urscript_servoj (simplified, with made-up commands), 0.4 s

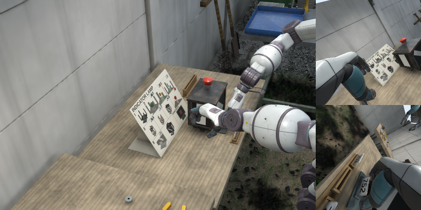R joints 66 49 -87 119 35 -37 -11, 542 -29 821, 44 -1 -90, 7 100 3, 58, tips 21 5 153, 21 111 155, 9 54 92. L joints 62 103 -67 130 60 -8 26, 531 411 1092, 37 -18 -91, -82 39 -41, 62, tips 21 -17 153, 33 -99 155, 9 -100 155. Torso joints 532. Base. Camera 170 1526 2029, 37 -73 -57, -91 -41 -6
right: servoj([1.1450, 0.8488, -1.5232, 2.0704, 0.6040, -0.6397, -0.1868])
right: rq_move(131)
right: set_thumb([0.021, 0.005, 0.153])
right: set_index([0.021, 0.111, 0.155])
right: set_middle([0.009, 0.054, 0.092])
left: servoj([1.0764, 1.8033, -1.1774, 2.2628, 1.0494, -0.1450, 0.4499])
left: rq_move(121)
left: set_thumb([0.021, -0.017, 0.153])
left: set_index([0.033, -0.099, 0.155])
left: set_middle([0.009, -0.100, 0.155])
set_torso([0.532])
set_base([0.000, 0.000, 0.0000])

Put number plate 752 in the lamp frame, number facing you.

right: servoj([1.1479, 0.9769, -1.4540, 2.2132, 0.6352, -0.6791, -0.1012])
right: rq_move(120)
right: set_thumb([0.021, 0.000, 0.153])
right: set_index([0.021, 0.116, 0.155])
right: set_middle([0.009, 0.054, 0.093])
left: servoj([1.0802, 1.8033, -1.1801, 2.2648, 1.0454, -0.1470, 0.4534])
left: set_thumb([0.021, -0.016, 0.154])
left: set_index([0.033, -0.100, 0.155])
left: set_middle([0.009, -0.099, 0.155])
